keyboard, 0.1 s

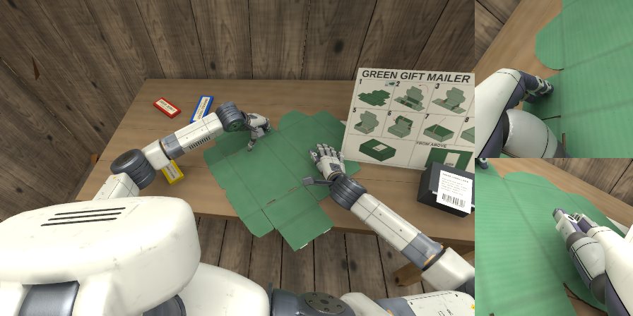R 203 754 482, -19 93 31, 21 -27 94, 29, tips 56 104 74, 27 143 97, 5 153 102, -18 145 97, -43 124 81. L 9 718 630, 3 100 2, -65 4 -76, 96, tips 18 11 122, 21 -106 124, 6 -108 125, -12 -107 122, -28 -104 102. Base. Camera 1533, -8 80 60, 100 10 0

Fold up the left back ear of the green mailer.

L> x8
